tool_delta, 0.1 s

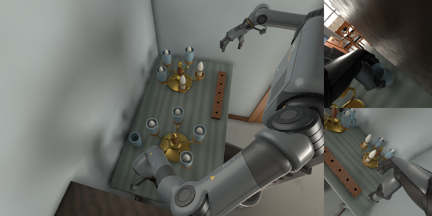R 338 768 847, 0 100 1, -100 0 -3, 76, tips 16 0 124, 28 93 125, 6 93 124, -13 40 66. L -56 932 115, 0 100 1, -86 0 51, 45, tips 17 -15 124, 26 -77 125, 6 -77 125, -13 -40 63. Base. Camera 1018, -7 86 51, 100 8 0

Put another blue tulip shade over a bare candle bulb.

R500500500t500500500i500500500m500499500r500500500 L492502464500500498485t501484498i499509499m500510498r500500498 B500500500
